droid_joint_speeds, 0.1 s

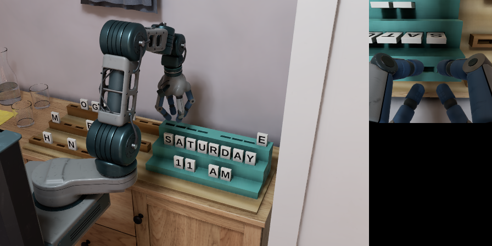R joints 62 -62 12 105 1 60 -46, 512 -147 182, 5 -1 -100, 70 72 2, 33, tips 0 -26 157, 26 0 157, 0 26 157, -26 0 157. Torso joints 583. Base. Camera -654 -722 917, 78 36 -51, 42 -91 -1

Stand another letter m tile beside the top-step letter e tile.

[-0.36, -0.24, -0.07, 0.18, 0.05, -0.10, 0.56, 0.79, 0.000, 0.000, 0.000, 0.000, 0.000, 0.000, 0.000, 0.000, 0.000, 0.000, 0.000, 0.000, 0.000, 0.000, 0.000, 0.00]
